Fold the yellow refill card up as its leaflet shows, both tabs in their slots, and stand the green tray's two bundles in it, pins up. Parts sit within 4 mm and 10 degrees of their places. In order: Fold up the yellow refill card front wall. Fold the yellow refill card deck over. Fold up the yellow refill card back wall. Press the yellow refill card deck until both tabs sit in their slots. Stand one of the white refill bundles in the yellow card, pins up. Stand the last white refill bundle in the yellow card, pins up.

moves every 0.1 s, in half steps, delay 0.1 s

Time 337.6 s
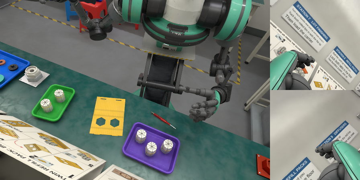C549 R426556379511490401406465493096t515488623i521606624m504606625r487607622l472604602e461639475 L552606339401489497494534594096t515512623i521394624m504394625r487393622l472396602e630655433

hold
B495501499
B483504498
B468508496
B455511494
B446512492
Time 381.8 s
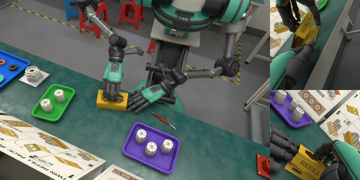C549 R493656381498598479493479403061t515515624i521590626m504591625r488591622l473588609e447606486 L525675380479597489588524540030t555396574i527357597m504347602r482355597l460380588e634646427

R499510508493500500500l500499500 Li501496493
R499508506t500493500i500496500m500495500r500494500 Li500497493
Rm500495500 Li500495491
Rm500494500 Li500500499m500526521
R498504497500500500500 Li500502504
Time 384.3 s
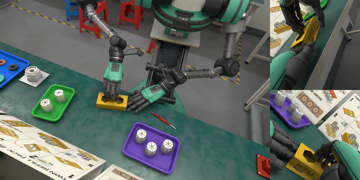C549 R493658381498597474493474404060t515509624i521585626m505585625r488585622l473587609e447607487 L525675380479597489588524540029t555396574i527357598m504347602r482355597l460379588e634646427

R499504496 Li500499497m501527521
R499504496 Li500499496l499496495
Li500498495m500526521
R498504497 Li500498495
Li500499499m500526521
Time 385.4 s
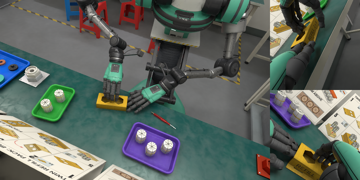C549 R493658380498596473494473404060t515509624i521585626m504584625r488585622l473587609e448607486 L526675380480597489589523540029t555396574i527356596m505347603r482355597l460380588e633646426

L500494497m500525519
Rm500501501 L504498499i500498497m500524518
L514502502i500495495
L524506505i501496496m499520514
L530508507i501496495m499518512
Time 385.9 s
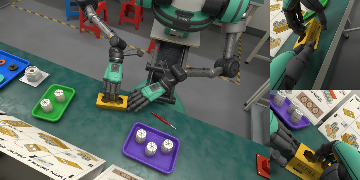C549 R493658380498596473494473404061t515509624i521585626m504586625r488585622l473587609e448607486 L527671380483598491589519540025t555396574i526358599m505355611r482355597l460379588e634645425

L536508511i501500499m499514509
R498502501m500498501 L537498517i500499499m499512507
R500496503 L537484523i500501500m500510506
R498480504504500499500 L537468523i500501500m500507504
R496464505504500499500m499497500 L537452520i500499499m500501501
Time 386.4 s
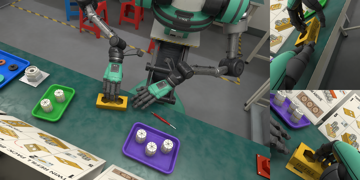C549 R493658380498596474494474404061t515509624i521585626m504586626r488585622l473587609e447607487 L534669383484598492590518541020t555396574i527357598m504364617r482355597l460379588e640645426

R490450503504500499500 L536442518m500490493
R480444500504500499500 L535440517i500498498m500486489
R470450497504500499500m500501500 L530450513i500499499m500488490
R469460495 L524462509i500498498m500490491
R479478495 L513478508i500498498
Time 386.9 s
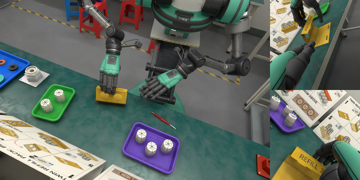C549 R489646381498597477493477403059t515509624i521585626m503583626r488585622l473587609e445599488 L543656387485599493590516541025t555396574i527357598m504354609r482355597l460379588e647642426

R490490497 Li500498498m501495495
hold
hold
Lm500499499
Ll500501500
R501500502
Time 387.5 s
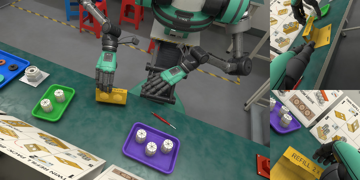C549 R487643380499597478493478403060t515509624i521585626m504584626r488585622l473587609e445597488 L545653388486599493590516541030t555396574i527356596m505347602r482355597l460379588e648641425

R501498504 Ll500498497
hold
hold
hold
hold
Rt500497501i501504501m501502500r500497499
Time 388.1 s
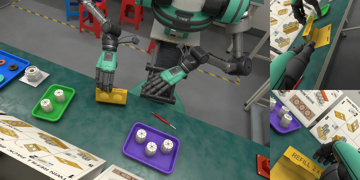C549 R487643381499597478493478403060t515509624i521585626m504584626r488585622l473587609e445596489 L545653388486599493590516541030t555396574i527356596m505347602r482355597l461380589e648641425

Rt500489501i501508501m501509501r500479493l501489501
Rt500483499i502516499m502516500r501462475l504468493
Rt500487499i502516498m502519499r502462457l506454471
Rt500488498i502510499r502476456l504465453
Rm501507499r501492473l502485459
Ri500502500l500499479
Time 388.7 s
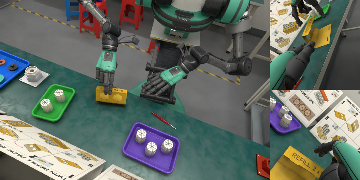C549 R487643381499597478493478403096t515490624i524604625m506605625r490540575l478538573e445596489 L545653388486599493590516541030t555396574i527356596m505347602r482355597l461380589e648641425

Rl501500496
R500500500503500500500t500503501i500497500m500496500r500501496l501501498 L496502501
R500498497507500500500t500509501i500490501m500490500 L482514503
R499494496510500500500t500514501i500485501m500488500l500501498 L466526508
R499492496512500499500t500513500i500488500m500488500 L450540512
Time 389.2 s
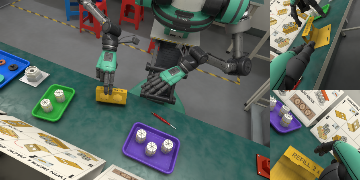C549 R487643381499598481493481402089t515494624i523597626m506599625r490540567l479539560e445598487 L542655389486599493590516541030t555396574i527356596m505347602r482355597l461380588e645643425

R500492497514500499500t500511500i500490500m500488500r500500499 L440546512
R500494497514502499500t500503500i500499500m500497500 L438548504
R501492494514502499500t500503500i500499500m500499500 L445546493
R501492494514500499500t500504500i500498500m500497500 L457540489
R501494494513500498500t500507500m500496500r500500499l500500499 L470532490
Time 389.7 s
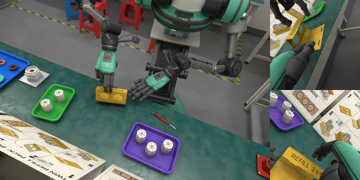C549 R487641380499600493492493401068t515506624i523587626m506589625r490540566l479539560e446602481 L528667389486599494590515541030t555396574i527356596m505347602r482355597l461379588e633646426

R502494493512500499500t500501500i501500500m500499500l501500500 L482528493
R506494488507500500500t500501500i500499500m500499500 L493528498
R507494482m500499500 L503528500
R507496480m500498500 L507524500
R509496478 L504516495
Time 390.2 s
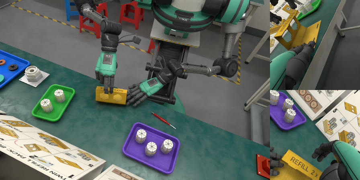C549 R488640377500600500492500400061t515509624i524585626m506585625r490540566l479539559e448606475 L525674388485599493590516541031t555396574i527355596m505344599r482355597l461379588e633647428

R511498477 L502510489i500501501
R509498476 L500506480r500501501
R508498477 L501506474m499504505
R508498477 L500506473m498504506r500501500
R507498480 L501508474i499502501m498505506r500499499
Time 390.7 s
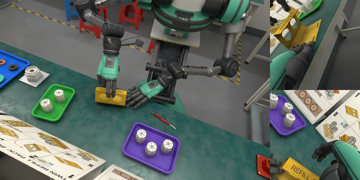C549 R490639372500600500492500400060t515509624i523585626m506585625r490540566l479539559e451609469 L525674385484598492590518540031t555396574i528356596m506344598r482355598l461379588e632646427

R507498482 L502508479i499501500m497505507r500500499
R505500486 L503512483i498502501m497506507
L506524491i498500499m497506507r500501501
L509534498i498502500m497507507l500501500
L510532500i499500498
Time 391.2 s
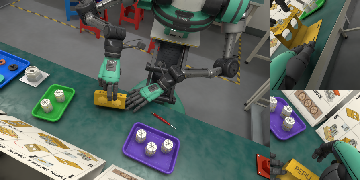C549 R491639369500600500492500400060t515509624i523585626m506585625r490540566l479539559e453611465 L524675381482598491590520540032t555396574i527355596m505343598r482355597l461379588e632645426

Li499501499m497509510l500501500
Li499503502m497509510l499496495
Lr500503503l499496494
Li499504504m496510511r500503504l499495494
Li500504505m496511513r500504505l499497495
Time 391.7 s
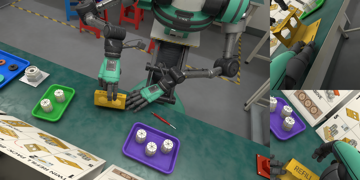C549 R491639369500600500492500400060t515509624i523585626m506585625r490540566l479539559e452611465 L525676381481598490589521540034t555396574i526354591m505341595r482353594l461379588e633646426

R499500496 Li500504506m496512514l500501500
Li500504506l500501500
Li500505507m496513515l500501501
R499500498 Lm496514515r500505505l499497496
Li500505507m496515516l499496495
Li500505507m496516517r501505505
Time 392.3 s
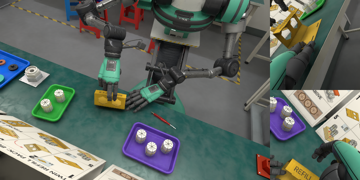C549 R491639368500600499492500400060t515509624i523585626m506585625r490540566l479539559e453611465 L525676381481598490589522540032t555396574i526354594m505343597r482355596l461380589e633646426

R497506500501504502500 Li500506507
R495516504500508500500 Lm497517517r501505506
R495524506502508499500 Li500506507m497519518
R497528510 Ll500501501
R500528513500502500500 Lm496519518
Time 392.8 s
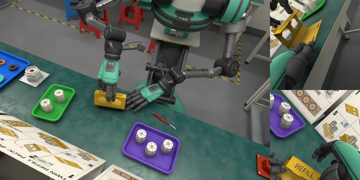C549 R490642370500600500488500401060t515509624i523585626m506585625r490540566l479539559e452612466 L524675381480598490589522539031t555396574i526356596m505344599r482356598l460379588e633646426

R503526518496500501500e489492526 Li501506506m496520518r501503503l500498497
R503520525494500502500
R504512529493500500500 Lm497520519
R503510535490500500500 Lm497520519r500502502
R505514536488500501500 Li500506506m497521519
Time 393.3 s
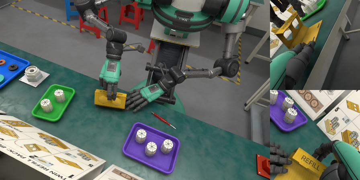C549 R491647377499600494488494401060t515509624i523585626m506585625r490540566l479539559e449609476 L524675381480597490589523539030t555396574i527357597m505345600r483357599l461380589e633646426

R505520536487500502500 Lm496520518r500501502
R503522535487502502500 Li500506506
R503526530486500501500 L510528500i500506507m496521518r500501501
R503526525486500501500 Li501505506
R503526520488500501500 Li501506507m497521519
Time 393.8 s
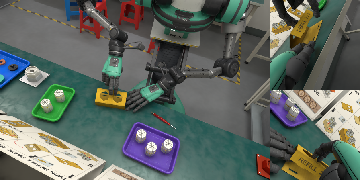C549 R492653385498598481488481403060t515509624i523585626m506585625r490540566l479539559e446602487 L524675381480597490589523539030t555396574i527357597m504346601r482356599l461379588e633646426

R502522516491500502500 Li501506506m497522519
R503520510493500500500 Lr501500500
R502516506493500500500
R501512504 Li501505506m497523519
Lr500500499
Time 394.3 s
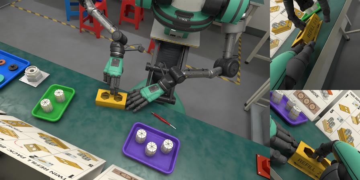C549 R493656388497597474488474404060t515509624i523585626m506585625r490540566l479539559e446600490 L524675381480597490589523539030t555396574i527357597m504346601r483356599l461379588e633646426

Rm500499500
Li501504505m497523520r500499499
hold
Li501505505m497524520
R499502496
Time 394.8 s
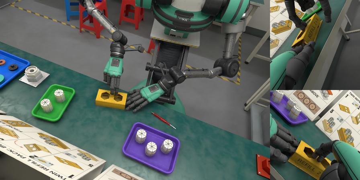C549 R493657388497597474488474404060t515509624i523585626m506585625r490540566l479539559e446600490 L524675381480597490589523539030t555396574i527356597m504345601r483355597l461379588e633646426

R498504494m500498500
R498504494 Li501504504
R499504496 Li501505504m497525520
R499504496 Lm497525521
R499504496m500501501
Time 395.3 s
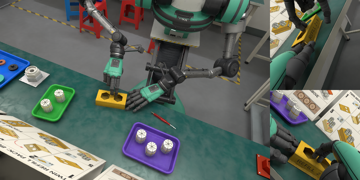C549 R493657387497597474488474404059t515509624i523585626m506583625r490540566l479539559e446601490 L524675381480597490589523540030t555396574i527357597m504346601r483355597l461379588e633646426

R499504496 Lm497525521
R499504496 Lm497526521
Rm500501500 Li501504504
Rm500501500 Ll500501500
hold
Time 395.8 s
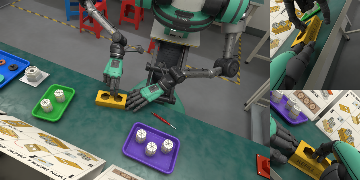C549 R492658387497596474488474404059t515510624i523585626m506584625r490540566l479539559e446602490 L524675381480597490589523540030t555396574i527357597m504346601r483355597l461379588e633646426

Rm500501500 Li501503504m497527521l499498497
Rm500501500
Li500504505m497527522
Li500505506
R499502496m500501501
R498500494 Li500504505
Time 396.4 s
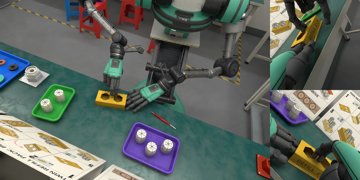C549 R492658387497596474488474404060t515510624i523585626m506584625r490540566l479539559e446602490 L524675381480597490589523540030t555396574i527357597m504346601r483355597l461380589e633646426

hold
R500502493m500501500 Lm497527522
R501504494 Li501503504
hold
R500504497 Lm498528522
